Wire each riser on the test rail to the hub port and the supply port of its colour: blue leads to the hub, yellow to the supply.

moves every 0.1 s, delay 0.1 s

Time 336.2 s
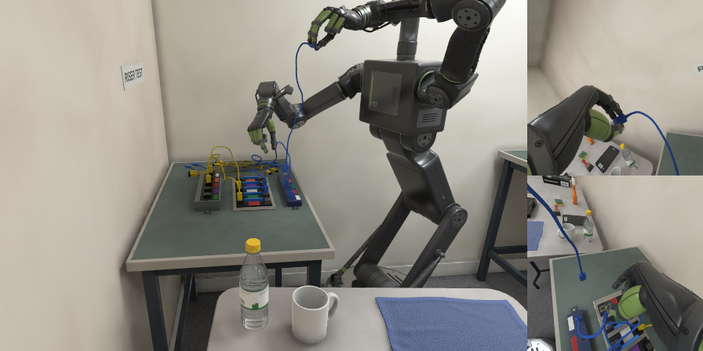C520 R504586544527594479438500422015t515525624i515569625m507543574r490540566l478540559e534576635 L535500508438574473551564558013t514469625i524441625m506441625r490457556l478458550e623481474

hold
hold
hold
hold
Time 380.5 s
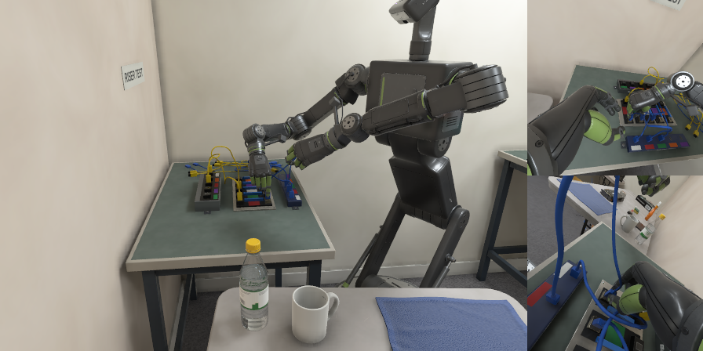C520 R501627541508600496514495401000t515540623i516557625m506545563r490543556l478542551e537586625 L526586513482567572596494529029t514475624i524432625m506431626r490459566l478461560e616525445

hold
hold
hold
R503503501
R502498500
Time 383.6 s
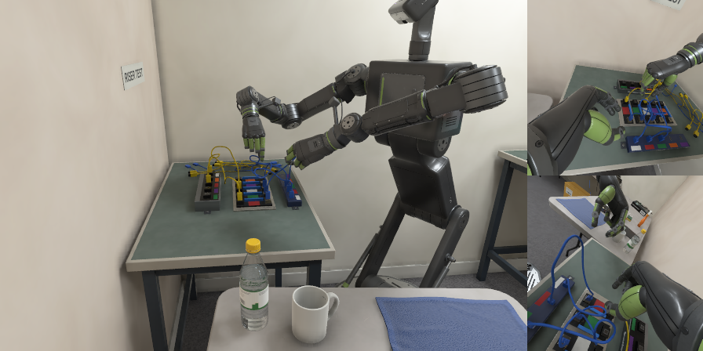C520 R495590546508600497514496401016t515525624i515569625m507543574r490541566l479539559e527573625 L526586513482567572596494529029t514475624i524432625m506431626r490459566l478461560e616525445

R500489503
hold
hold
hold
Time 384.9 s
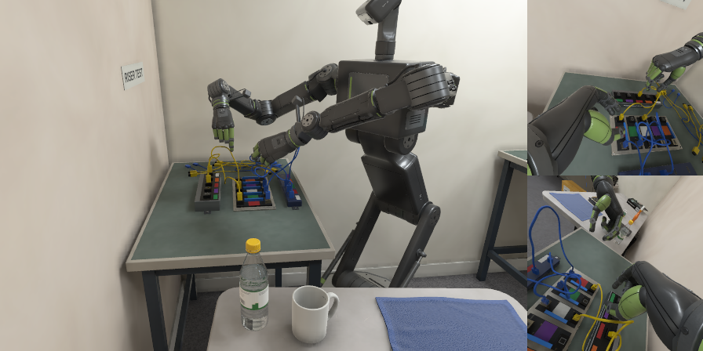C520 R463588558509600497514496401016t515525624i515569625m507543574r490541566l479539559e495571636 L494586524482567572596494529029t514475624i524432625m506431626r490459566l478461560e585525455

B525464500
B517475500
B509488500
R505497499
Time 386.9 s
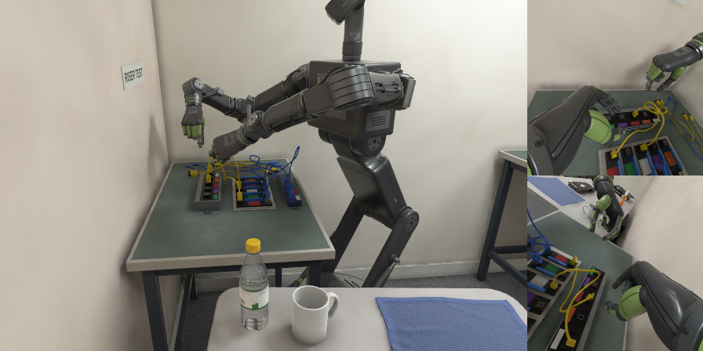C520 R438589569509600497500497400016t515525624i515569625m507543574r490541566l479539559e482571643 L464587531493566574599493515029t514475624i524432625m506431626r490459566l478461560e545524452

hold
hold
hold
hold
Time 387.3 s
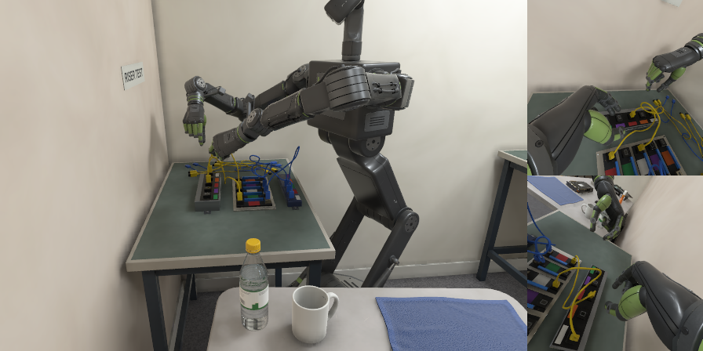C520 R441587572508600496500496400016t515525624i515569625m507543574r490541566l479539559e482571644 L467585533492567574599495515029t514475624i524432625m506431626r490459566l478461560e546525452

hold
hold
hold
hold
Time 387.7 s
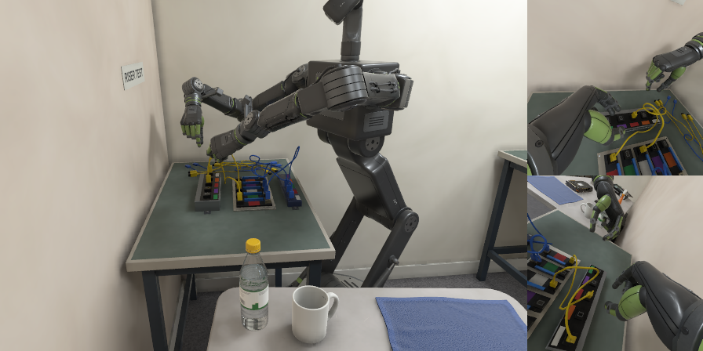C520 R439588570508600496500496400016t515525624i515569625m507543574r490541566l479539559e482571644 L465586532493567574599494515029t514475624i524432625m506431626r490459566l478461560e545525452

hold
Ri500501500
Rt499494501i500508502m499501508
Rt499481502i502520502m498510529
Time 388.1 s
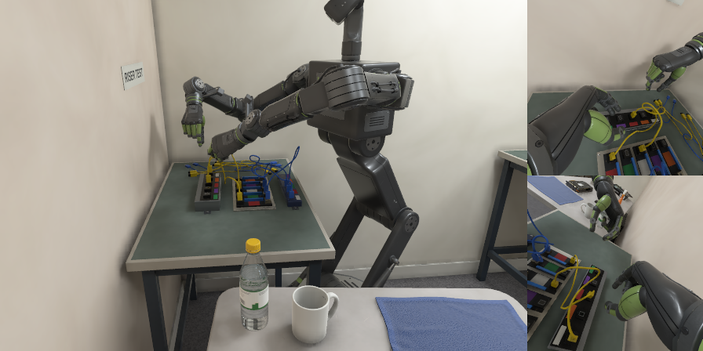C520 R440588571508600496500496400018t515524624i516572626m506543576r490541566l479539559e482571644 L466586532493567574599494515029t514475624i524432625m506431626r490459566l478461560e545525452

Rt500470500i505529500m497535545
Rt501470498i505525498m499556539
Ri506516497m502545519
Rt500492498m503529503
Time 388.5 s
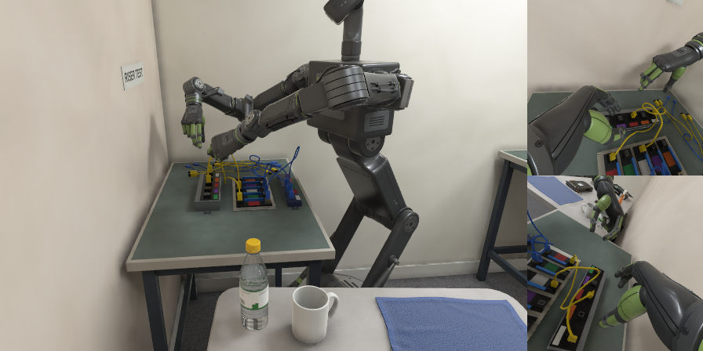C520 R440588571508600496500496400094t515490624i521603625m505594626r490541566l479539559e482571644 L466586532493567574599494515029t514475624i524432625m506431626r490459566l478461560e546525452

Rm502513499
Rm500507500
Rm500502500 Li500499501m500501500
Lt500506501i499491502m499507495
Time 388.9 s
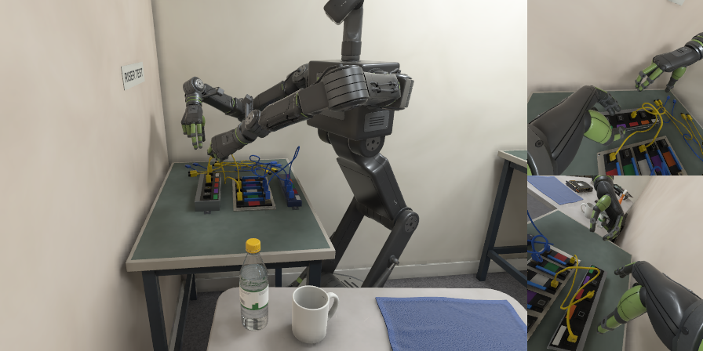C520 R439588571508600496500496400096t515488623i523604625m506607625r490541566l479539559e482571644 L466586532493567574599494515029t514475624i524431625m506431626r490459566l478461560e546525452

Lt500519502i496479502m499521480
Lt500530500i495470499m499523464
Lt501529497i494474496m500514463
Li495485496m500503475
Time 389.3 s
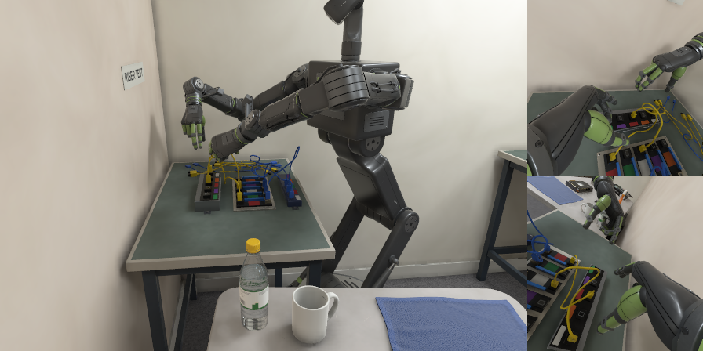C520 R440588571508600496500496400096t515488623i523604625m506606625r490541566l479539559e482571644 L466586532493567574599494515061t515504625i519400626m505456589r490459566l478461560e546525452

Li496494498m501500487
Lt500503499m501501493
hold
hold
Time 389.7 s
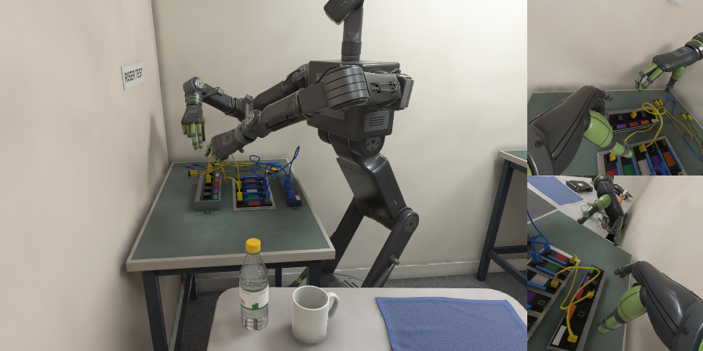C520 R440588571508600496500496400096t515488623i523604625m506606625r490541566l479539559e482571644 L466586532493567574599494515071t515512623i515394624m506457575r490459566l478461560e546525452

R497494510t500506501i500493500m500492500
R492490523500499501500t500511501i500488500m500488500
R487495536500498501500t500514501i500488500m500488500
R484506544500498501500t500512500i500488500m500488500
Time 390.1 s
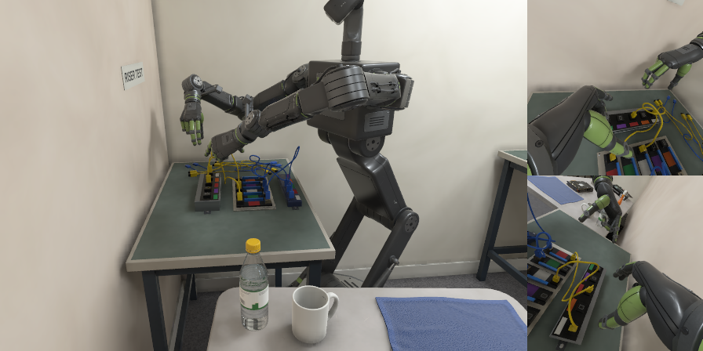C520 R436586580508600497501496400080t515499624i523593625m506595625r490541566l479539559e483569648 L466586532493567574599494515071t515512623i515394624m506457575r490459566l478461560e546525452

R483513547500498501500t500512500i500487500m500488500
R483516545501498501500t500513500i500488500m500488500
R484519543501498501500t500512500i500488500m500488500
R484522542500498501500t500510500i500488500m500488500
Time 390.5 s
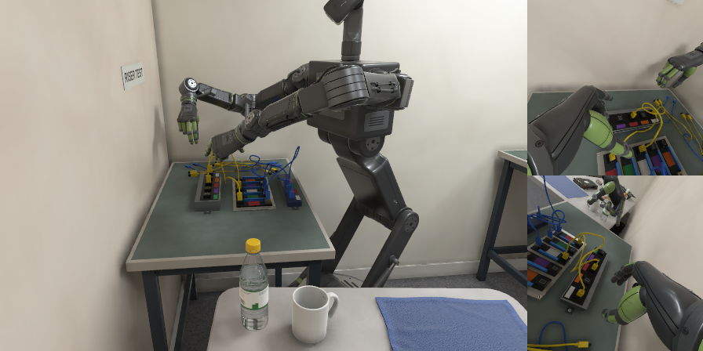C520 R428593600507600497504497400049t515515625i523577625m506580625r490541566l479539559e486567654 L466586532493567574599494515071t515512623i515394624m506457575r490459566l478461560e546525452

R484526541500498501500t500509500i500489500m500488500
R485529540501498501500t500509500i500495500m500495500
R487533537501498501500t500503500i500497500m500495500
R488535532501498502500t500504500
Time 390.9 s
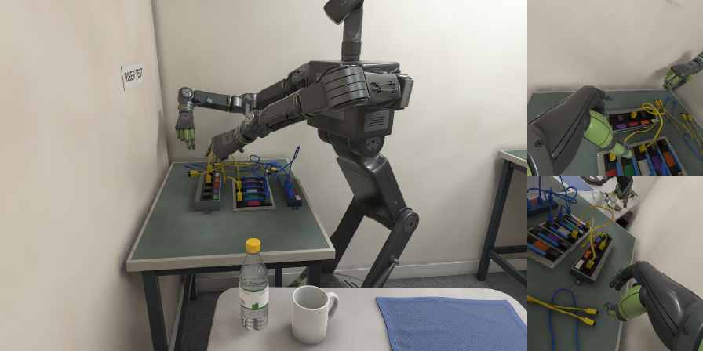C520 R421607617507600497507497400029t515524625i523567625m506569625r490541566l479539559e486567654 L466586532493567574599494515071t515512623i515394624m506457575r490459566l478461560e546525452

R491535524t500504499i500497499m500498499
R494533517501499501500t501515496i499492498m500493498r500500498l500500498
R497526509t500505499i500498500m500497500r500500499l501500500
R499518504t501510497i500496499m500495498r500500498l501501498
